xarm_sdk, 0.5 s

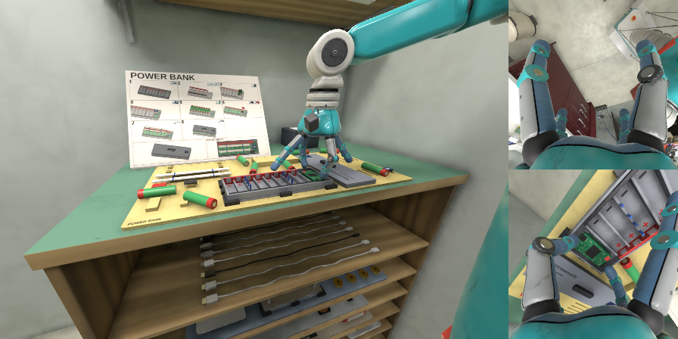R 339 -407 38, 0 1 -100, 91 -41 0, 54, tips 0 -34 123, 96 0 109, 0 34 123, -96 0 109. L 387 290 431, 0 0 -100, 0 -100 0, 126, tips 0 73 123, 73 0 123, 0 -73 123, -73 0 123. Base. Head -41 21. Camera 148 -61 174, 70 -62 -35, -66 -75 0
right.set_servo_cartesian([339.4, -407.1, 37.6, -180.0, -0.3, 65.8])
right.set_gripper_position(364)
right.move_thumb(0.0, -33.8, 123.1)
right.move_index(95.6, 0.0, 108.9)
right.move_middle(0.0, 33.6, 123.0)
right.move_ring(-95.6, 0.0, 109.1)
left.set_servo_cartesian([386.7, 289.7, 431.2, 180.0, 0.1, 0.0])
left.set_gripper_position(850)
left.move_thumb(0.0, 72.7, 123.1)
left.move_index(72.8, 0.0, 123.1)
left.move_middle(0.0, -72.8, 123.1)
left.move_ring(-72.8, 0.0, 123.1)
base.move(0.0, 0.0, 0.0)
head.move(-41.3, 20.6)

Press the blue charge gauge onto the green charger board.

right.set_servo_cartesian([327.7, -431.0, 57.5, -180.4, -0.2, 66.3])
right.set_gripper_position(213)
right.move_thumb(0.0, -21.5, 123.0)
right.move_index(96.7, 0.0, 107.9)
right.move_middle(0.0, 21.6, 123.0)
right.move_ring(-96.0, 0.0, 108.7)
left.set_servo_cartesian([386.7, 289.8, 431.0, 180.0, 0.1, 0.0])
head.move(-41.4, 20.6)
